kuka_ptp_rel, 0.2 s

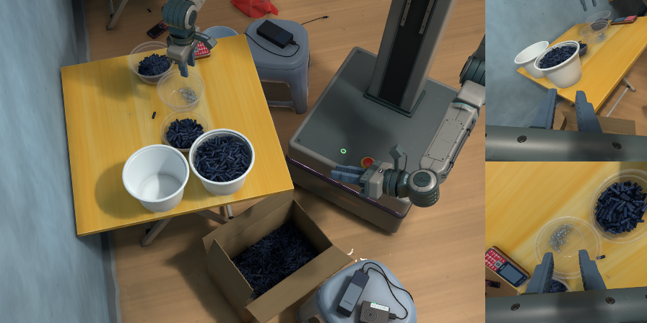R joints -9 42 102 42 -90 90, 401 -478 172, -1 1 -100, 99 15 -1, 32. L joints 3 0 84 73 -81 60, 496 41 189, 13 -95 -29, -89 2 -46, 24. Torso joints 660. Camera 1253 252 1480, -44 -28 -85, -53 85 -1

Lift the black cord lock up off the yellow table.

R: PTP_REL {A1 3.31, A2 -1.80, A3 -4.42, A4 -1.71, A5 -0.14, A6 9.09}
L: PTP_REL {A1 -1.10, A2 -2.36, A3 -3.37, A4 6.44, A5 4.81, A6 5.73}
